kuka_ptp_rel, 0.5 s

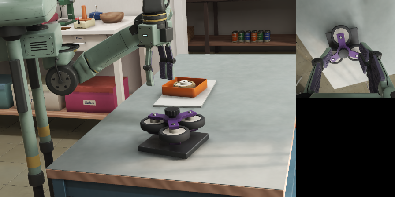R joints 7 115 67 81 67 114 126, 526 -394 192, 0 0 -100, 70 72 0, 61. Torso joints 556. Base. Camera 426 -1685 543, 5 95 -30, 99 -7 -7

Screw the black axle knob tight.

END
